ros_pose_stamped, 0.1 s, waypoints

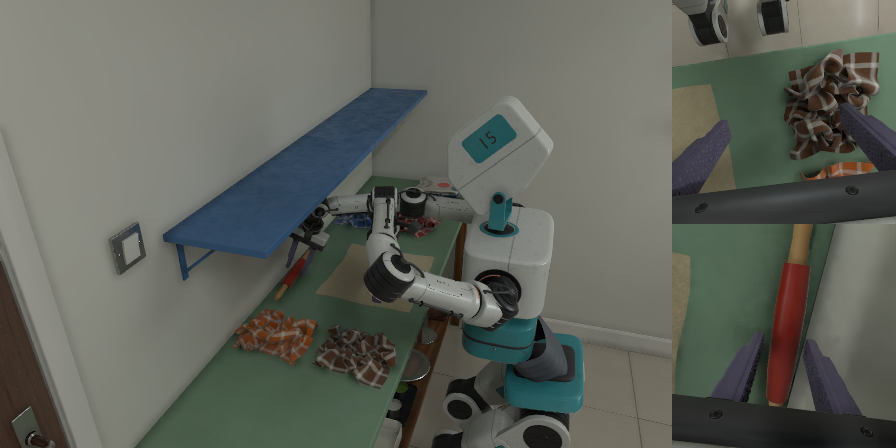R 730 -89 41, 37 3 -93, 93 7 37, 48. L 345 141 189, 0 0 -100, 0 100 0, 128. Base. Camera -15 1346 999, 34 -83 -44, -93 -36 -4
right_pose: {position: {x: 0.7298, y: -0.0889, z: 0.0409}, orientation: {x: 0.668, y: 0.720, z: 0.140, w: 0.125}}
right_gripper: {position: 0.0478}
left_pose: {position: {x: 0.3449, y: 0.1410, z: 0.1887}, orientation: {x: 0.000, y: 1.000, z: 0.000, w: 0.000}}
left_gripper: {position: 0.1280}
base: {forward: 0.0000, left: 0.0000, turn_left: 0.000}

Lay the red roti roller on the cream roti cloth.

right_pose: {position: {x: 0.7372, y: -0.0892, z: 0.0233}, orientation: {x: 0.667, y: 0.720, z: 0.141, w: 0.126}}
left_pose: {position: {x: 0.3449, y: 0.1409, z: 0.1887}, orientation: {x: 0.000, y: 1.000, z: 0.000, w: 0.000}}
base: {forward: 0.0000, left: -0.0001, turn_left: 0.000}
